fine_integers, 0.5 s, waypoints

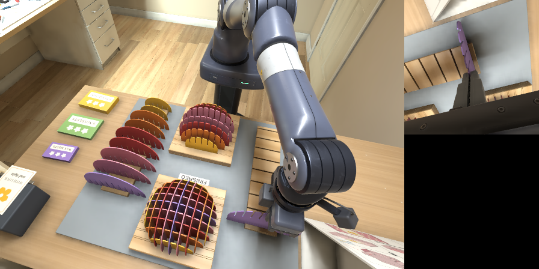R 701 204 964, -1 0 -100, 100 1 -1, 1. Base. Camera 879 85 1441, -59 -14 -80, -25 97 2
70080,20388,96402,-22096,-22250,51,100,0,0,0

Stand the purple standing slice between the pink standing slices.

66712,17447,102402,-22135,-22270,-53,0,-5,-10,0
